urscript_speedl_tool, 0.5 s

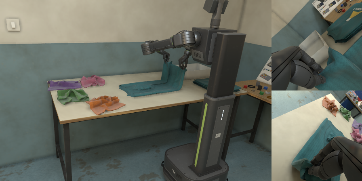R 426 471 1811, 15 99 7, -87 17 -47, 2, tips 12 27 105, 17 42 105, 4 43 105, -11 39 102, -24 40 92. L 309 471 2019, 16 99 7, -87 17 -46, 3, tips 13 -28 105, 19 -44 106, 5 -43 106, -11 -39 103, -24 -40 92. Base. Camera 658, 2 36 93, 100 -6 0

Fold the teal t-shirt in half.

speedl(in_tool([0.000, 0.001, 0.000, 0.00, 0.00, 0.00]), a=5) # right
rq_move(255) # right
set_thumb([0.000, 0.000, 0.000]) # right
set_index([0.000, 0.000, 0.000]) # right
set_middle([0.000, 0.000, 0.000]) # right
set_ring([0.000, 0.000, 0.000]) # right
set_little([0.000, 0.000, 0.000]) # right
speedl(in_tool([0.000, 0.000, -0.001, 0.00, 0.00, 0.00]), a=5) # left
rq_move(255) # left
set_thumb([0.000, 0.000, 0.000]) # left
set_index([0.000, 0.000, 0.000]) # left
set_middle([0.000, 0.000, 0.000]) # left
set_ring([0.000, 0.000, 0.000]) # left
set_little([0.000, 0.000, 0.000]) # left
set_base([-0.011, 0.256, -0.004])
